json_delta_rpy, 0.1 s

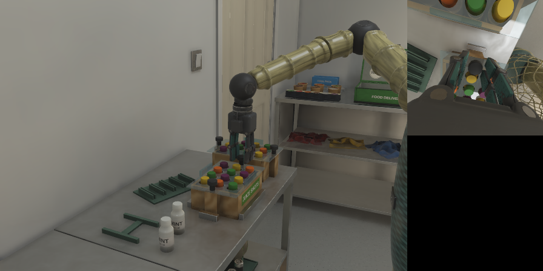R 621 -363 937, 0 0 -100, -98 21 0, 37. Base. Camera 316 845 1399, 33 -90 -30, -94 -34 -1

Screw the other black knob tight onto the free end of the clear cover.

{"arm": {"position": {"x": -0.8, "y": 0.3, "z": -0.1}, "rotation": {"roll": 0.0, "pitch": 0.0, "yaw": 10.3}}}
